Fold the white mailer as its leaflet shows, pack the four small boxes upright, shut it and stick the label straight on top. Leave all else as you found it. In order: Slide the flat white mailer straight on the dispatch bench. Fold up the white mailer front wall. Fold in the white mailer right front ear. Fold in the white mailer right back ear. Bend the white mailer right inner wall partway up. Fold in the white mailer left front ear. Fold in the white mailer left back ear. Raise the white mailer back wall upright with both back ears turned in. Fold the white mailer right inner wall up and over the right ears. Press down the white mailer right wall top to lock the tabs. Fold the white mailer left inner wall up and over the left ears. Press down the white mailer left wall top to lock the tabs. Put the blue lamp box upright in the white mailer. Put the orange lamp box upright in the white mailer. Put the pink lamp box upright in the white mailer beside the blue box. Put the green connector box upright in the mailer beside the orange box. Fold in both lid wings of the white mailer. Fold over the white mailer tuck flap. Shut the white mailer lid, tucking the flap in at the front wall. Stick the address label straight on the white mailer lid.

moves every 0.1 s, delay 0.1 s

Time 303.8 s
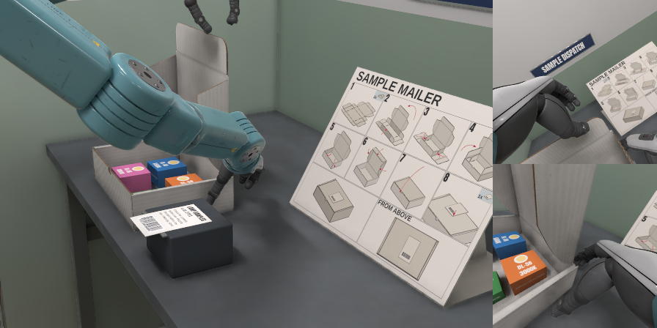C520 R495619536463586533560495580094t515492624i521601626m504601626e467550444 L491541549534593490414527456036t515479625i521427626m505428626e392531574

R491502494504498499500 L499510500501500498500t500494500i500507500m500506500
R488503493505498499500 L498513499501500497500t500494500m500506500
R489502493505498500500 L498514499502500497500t500495500i500507500m500506500
R490502494505498500500 L498515500502500497500t500495500i500507500m500506500
R492502495504499500500 L498515499501500497500t500495500i500507500m500506500e493508503
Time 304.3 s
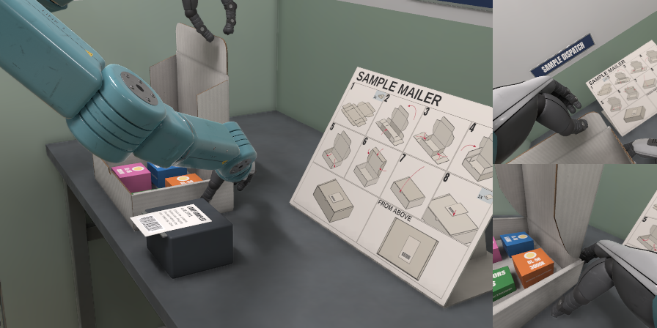C520 R491620534462585538558489581094t515492624i521601626m504601626e465553439 L490546549538592492415531456023t515472625i521435626m505434626e390535574

L498514499501500498500t500495500i500507500m500506500e494507502
L499511500501500498500t500495500i500507500m500506500
L499507500t500495499i500507499m500506499
Lt500495500i500506499m500506499
R499500500 Lt500495500m500506500
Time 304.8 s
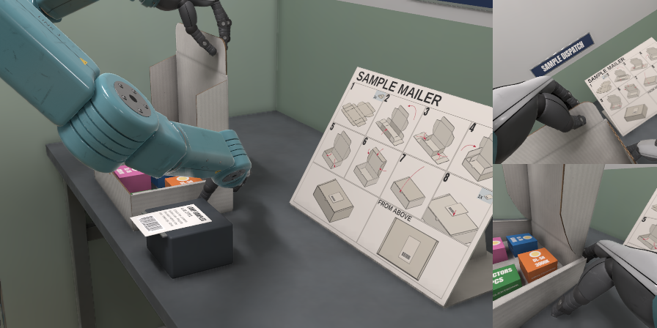C520 R489621533462583541557487581094t515492624i521602625m504601626e463555436 L490553549541591494417535457005t515465624i521446626m505444626e387539574

Lt500496498i499504498m500501499
Lt501486494i499511495m500503497
Ri500498501 L501500500501500499500t503476489i498517492m500506496
L501500501503500494500t503474488i498518491m500507496
L502500501505500489500
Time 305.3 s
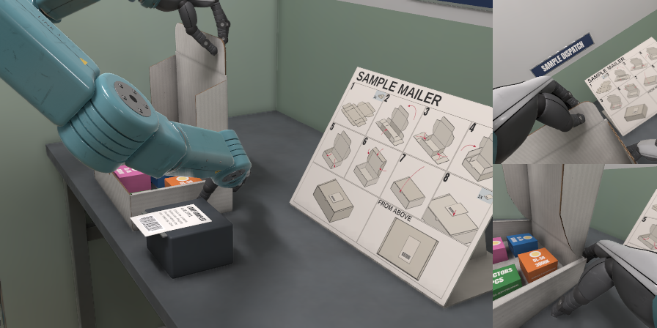C520 R489621533462583541557487581094t515492624i521602625m504601626e463555436 L490553549542591494417535457000t516462624i523449625m504448624e387539574

Ri501497500 L502501501507500486500
L502502501507500485500i496518491
L500504501507500485500
L499506500507500486500
L498507499508500486500
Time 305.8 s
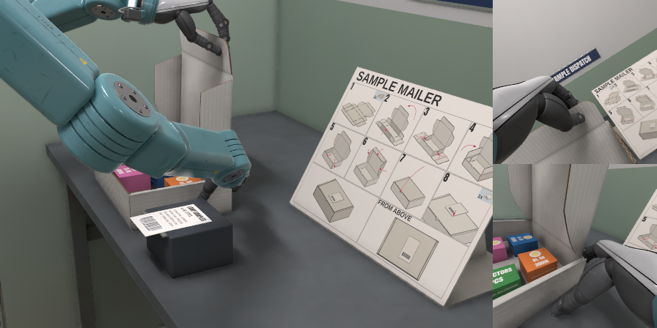C520 R489621533462583540557487581093t515492624i521600625m504601626e463555436 L491553550561579504428558462000t516461623i522448625m504449624e381547573

Ri500500501 L497507499508500485500e485518493
L494509498508500484500i498521490e483520491
L492510496508500483500e481522488
L490512496508500483500
L489514496508500484500
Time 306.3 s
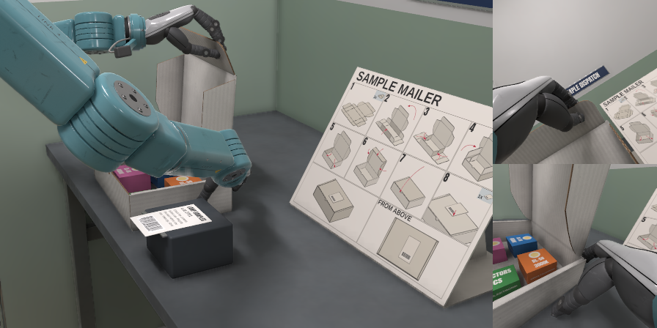C520 R489620533462583541557487581095t515492624i521603625m504601626e463555436 L489555549580558514446580472000t515461623i521447625m504448624e373556569

L490517496507499486500
Ri501496500 L491521496507499487500
L492525497507500488500t502478490m501508496
Ri501496500 L494527498506500488500
Ri501499500 L498528499505500490500
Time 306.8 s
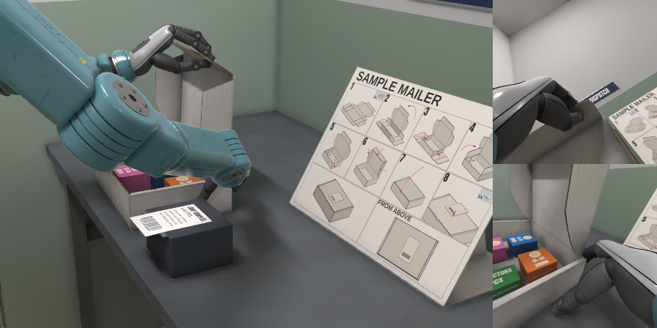C520 R489621533462583540557487581093t515492624i521600625m504601626e463555436 L484560546592533520470594484000t515458622i520447626m504447624e366564563

L500525500504500492500
L501517500502500496500
Ri501500501
hold
hold
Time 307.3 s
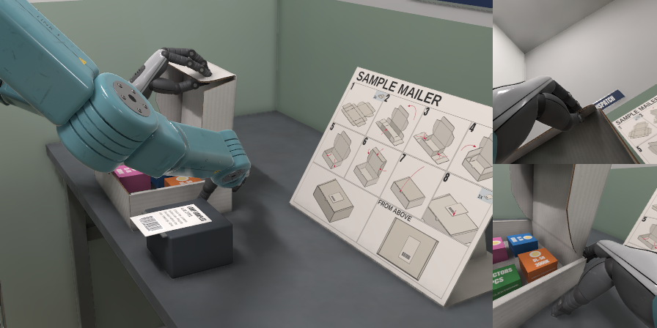C520 R489621533462583541557487581093t515492624i521600625m504601626e463555436 L483566546596518522483598491000t514461623i520448625m505446624e369563560

L499502500496501508500t502482493i499515494m500507497
L496496499494502514500t501494498i500505498m500503499
L491491496493502515500t501500500i501500500m500499500
L485489494494500513500t501501500i502499500m500498500
L479483490494500512500t500501500i501498500m500497501e480507502
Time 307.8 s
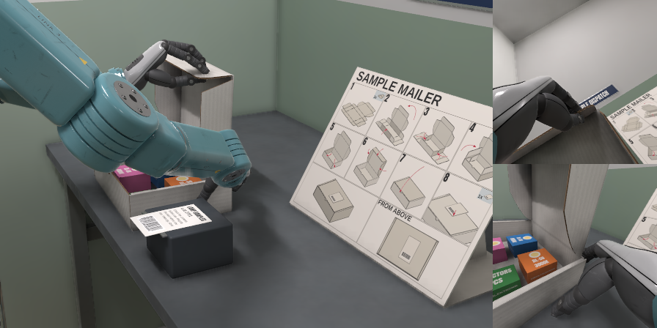C520 R489620533462583541557487581094t515492624i521602625m504601626e463555436 L482564545593532519470594485000t514462624i520448625m505446624e364565562

L475478489493500513500t500502499i500498499m500497500e484503506
L477472490492500515500t500505500i500493500m500494500e495497510
L483471492492500517500t500511500i500486499m500489500
L491473494493500519500t501516501i501483501m500486501
L497476496493500520500t501518501i501482501m500483501
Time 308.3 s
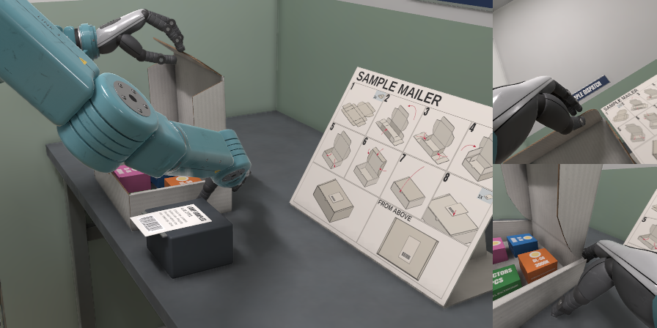C520 R489620533462583541557487581093t515492624i522601626m504601626e463555436 L470553540582556513448581473014t514468624i520439625m505438625e359566565

L505482499495500520500t501513500i501487500m500487500
Ri500499500 L514487503496500520500
L522492506498499520500t500503500e540471501
L527495508499499520500e540468499
L529496509499499520500e539467495
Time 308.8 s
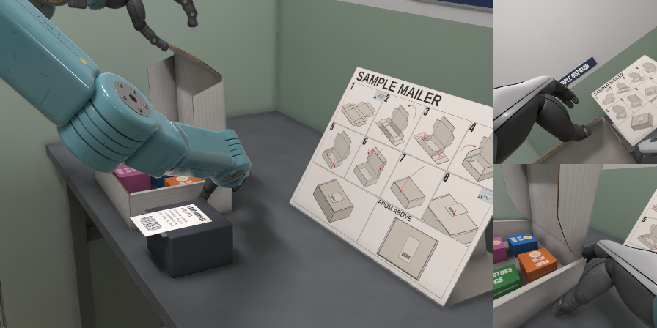C520 R489621533462583540557487581093t515492624i522600626m504601626e463555436 L474545540556583508423555467051t515486624i521420625m505420625e377555567

Ri499500500 L530497508498500520500e537462496
L529497508499500519500e534457499
L526497508499499517500e529456498
L521498507499499514500e523460497
L516498505499499510500e516467497
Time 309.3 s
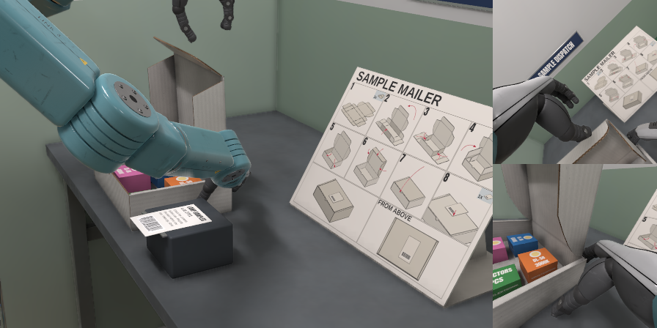C520 R489621533462583540557487581093t515492624i521600626m504601626e463555436 L487544544523597506409524465051t515486624i521420625m505420625e396534566

Ri500501500 L509499503500500505500
L503499501500500502500
hold
L500500500
L500502500
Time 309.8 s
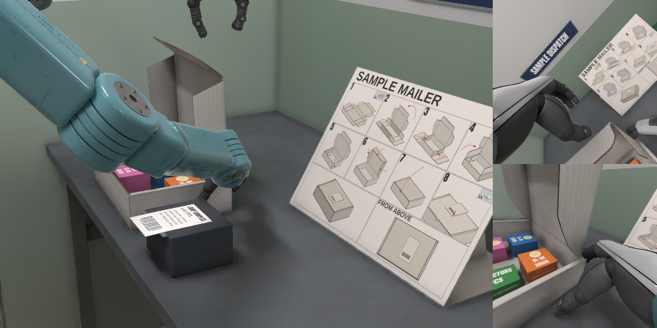C520 R489621533462583541557487581094t515492624i521602625m504601626e463555436 L491543546513599505408514464051t515486624i521420625m505420625e401524564

Ri500499500 L499508499e497501505
L497515498e496501508
Ri501499500 L496520498e495501509
L494522496e494502510
L483518491500500499500e490502516
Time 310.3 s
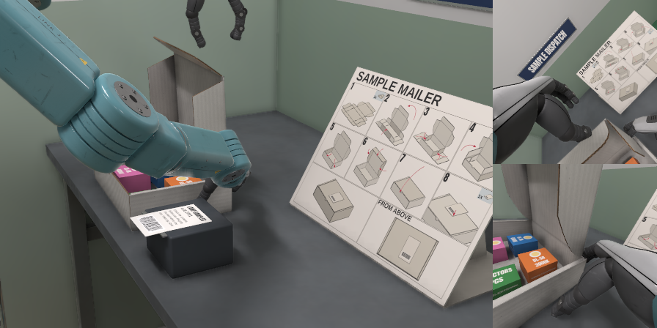C520 R489621533462583540557487581093t515492624i521601625m504601626e463555436 L491549545513599505408514464051t515486624i521420625m505420625e399525567

L471513487501500497500e486507519
Ri499500500 L466512485501500496500e483514516
L466515484501500496500t500501500e484518511
L468517484502500496500
L469520485502500496500t500503500
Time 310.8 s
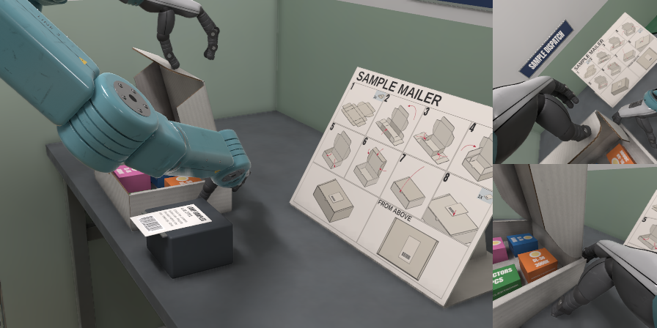C520 R489621533462583540557487581093t515492624i521601625m504601626e463555436 L477557538519598507409520464050t515485624i521420625m505420625e392530575

L471522486501500497500
L473524487501500497500
L475526488502500496500t500503500
L477526489502500496500t499503500
L486517493
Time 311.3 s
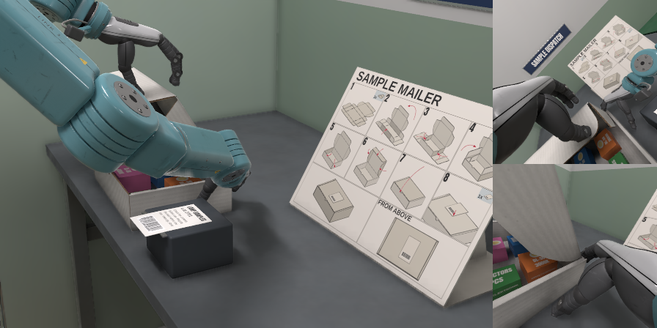C520 R489621533462583540557487581093t515492624i521601625m504601626e463555436 L462568531526596510411528465051t515486624i521420625m505420625e384541576

L495506498t499503500
hold
Lt500502500
L500503500
L498513499500500501500e497502500
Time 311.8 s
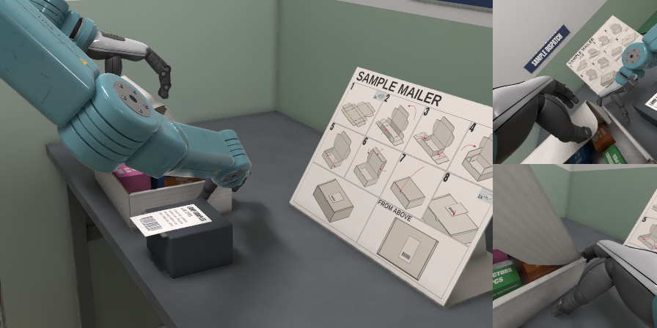C520 R489621533462583540557487581093t515492624i521601625m504601626e463555436 L459572529528595511411530465053t515488624i521420625m505420625e382544576

L495525497t500501500e494507499
R499500500 L493530496502500495500
L491531496504500489500t500499500
R499500499 L493528498505500486500
L497527499505500486500
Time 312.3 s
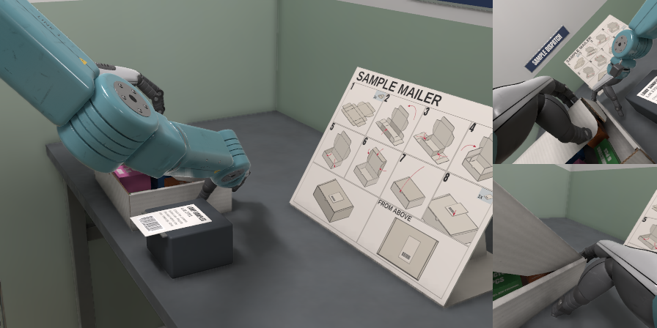C520 R489620533462583541557487581093t515492624i521601625m504601626e463555436 L455585528536592514414539467055t515490624i521420625m505420625e377550574

R498501498i501500500 L502524501503500491500t501497500e492510495
R498501498500501500500 L506521503e498504497
R497501498 L508517504500500500500i500501500
R497500498 L508513504499500502500t501493500i500503500m500501500
Ri501497501 L506507503499500502500t500491500i500504500m500502500
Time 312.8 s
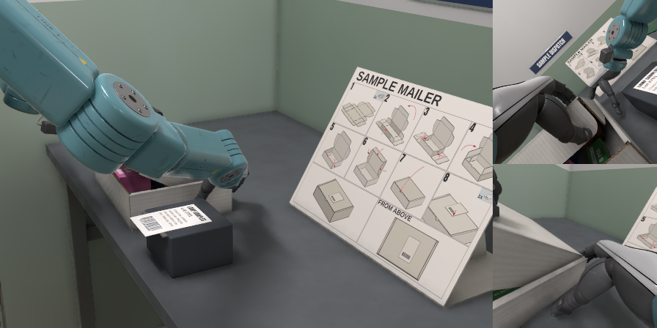C520 R488621532462583541558487580095t515492624i521604624m504601626e463555435 L457596528544588517418548468055t515490624i521420625m505420625e373554572

Ri501496502
R498501499i501495502
R498501499i501493502
Ri501491503 Lt501494500i500501500
Ri501492502 Lt501496500i500500501m500499500
Ri501491502 L501504501t501497500i500499500
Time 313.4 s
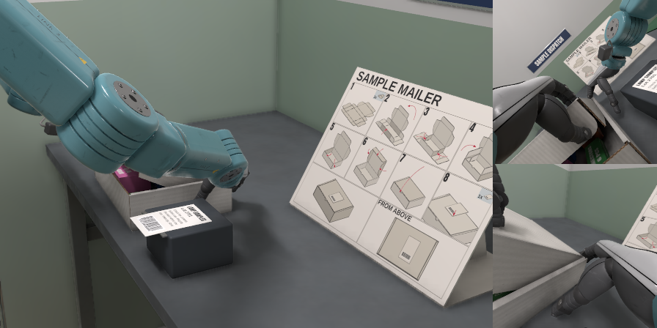C520 R488620532462583541558487580095t515493624i521605624m504601626e463555434 L458597528544588516417547468052t514489624i521422625m505422625e373554572

L500512500499500503500
Ri501492502 L499519499499500504500t500497500i500499500
L498519499500500502500t500493500
L497516499500500500500t501488499i500501500m500501500
L497513499
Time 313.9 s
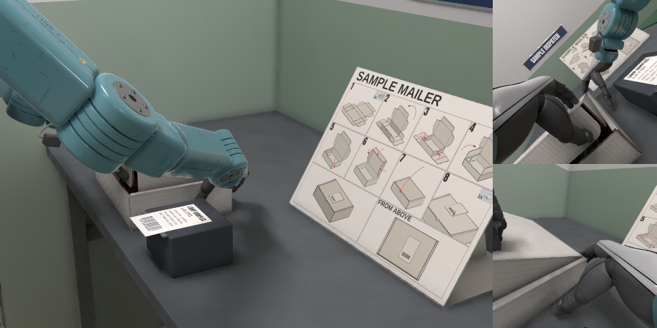C520 R488620532462583541558487580094t515493624i521602625m504601626e463555435 L456603527542590516416545468057t515493624i521422625m505420625e372556570

L497510500e500500499
L497505501499501506500t500490500i500501501
L497500502497503510500m500503500
Ri501493502 L497499503496504512500m500504500
L497499503496503513500i500504500
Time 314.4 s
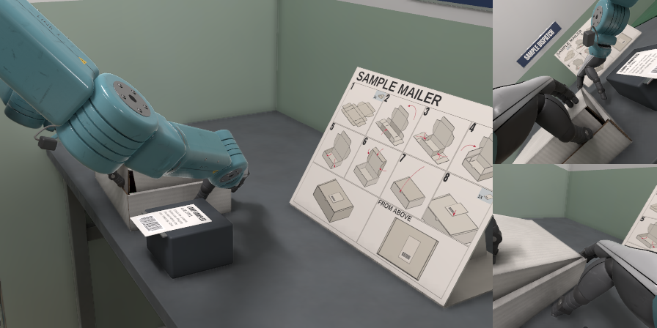C520 R488620532462583541558487580093t515493624i521600626m504601626e463555434 L453606527535593512412537470056t516490625i521420625m505418625e371556571

L497501501495501516500t498493499m500505499
Ri501496501 L497502500494500519500t500493499m500504499
L496504499494500520500t500493499i500505499m500504499e514489501
Ri500498501 L497504499494500519500t501494500m500504500e514489500
L498505498495500517500t500498500i500502500m500500501e513491497
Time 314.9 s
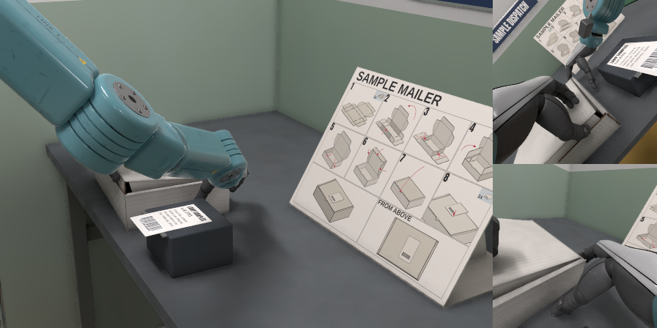C520 R488620532462583541558486580092t515492624i522598626m504601626e463555434 L451607526507600502405507469045t515482624i521422625m505422624e376551574

Ri500499500 L499506498495500515500t500506501i500497501m500497501
L500507499496500512500i500495501
Ri500499500 L501507500498501508500t500505500m499498500
Ri499500500 L501505500499501504500i500497500
Li500496500
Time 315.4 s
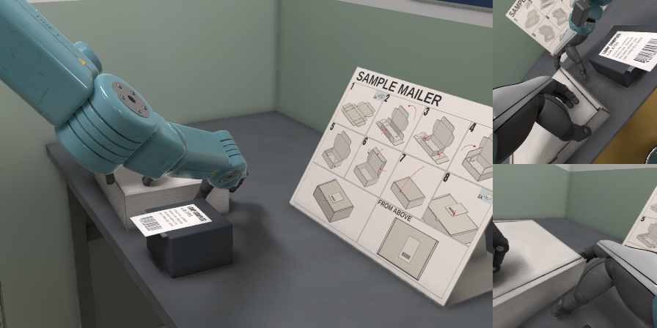C520 R488620532462583541558486580093t515492624i522599626m504601626e463555434 L450609526486599495406485470051t515486624i521421625m504420625e381548572

Ri499500500
hold
Li501495500m501500500
Ri501500500
R502496500500500499500t500505500i501501500m500497500 L499499501t500496500i501502500m500504500
R508481500499499497500t500510500m500491500e515484494 L498485504t500490500i500504500m500509500
R512466499496497495500t500511500m500489500e524472490 L498471510500503499500t500495500m500505500
R508461494493495491500t500504501i500495501m500499500 L499470520501509498500t500496500i500504500m500505500
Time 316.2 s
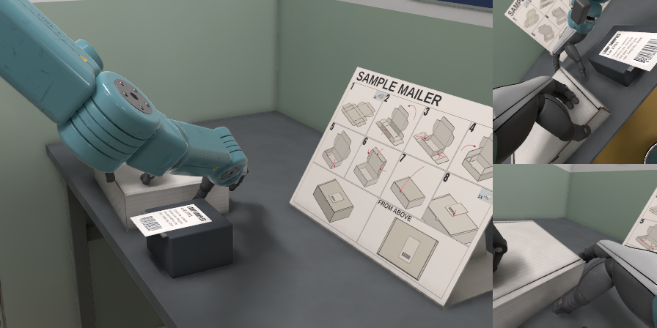C520 R489618532464584540557486581087t516498625i521601626m504597626e466552433 L449607526485599495406484470045t515483624i521423625m504424625e381547573

R500466491491493488500t499500500i500497500m500500499 L501479527501514497500t500497500i500504500m500503500
R495473491490492486500t499502500m500497500 L502489529501516497500i500504500m500503500
R494481493489492486500t500502499i500495499 L502497528501517497500t499500500i500500501m500501500
R493487495490493486500t500501500i500497500m500499500 L503500527501518497500t500492498i500505499m500503499
R491490496490493486500t501513500i500492501m500495500 L503500528501518496500t500499500i500502500m500501500e486485519
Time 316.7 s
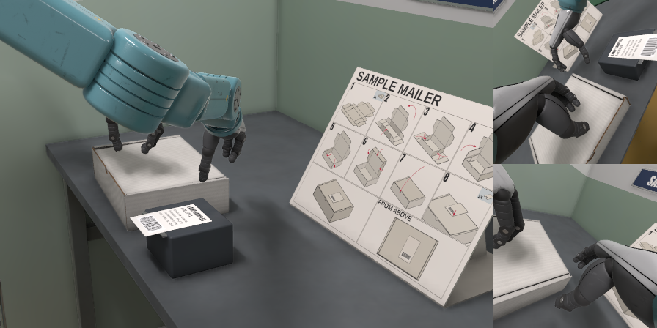C520 R490602527480595522544488589074t515504625i521596626m504590625e474540427 L450598539490599500401490493034t515478624i521428625m504430625e375540585

R490492496490493486500t500501500i500499500m500499500 L502500528501517496500t501493499i500505499m500502500e487484518
R490494496490492486500i500499499 L502500528501517496500t500503501i500499501m500499501
R489497496489492486500i500500499 L502501527501517497500t500502501
R488498496489493486500i500497500 L503500527501517497500
R485498495491493485500i500497500 L503500528501518496500
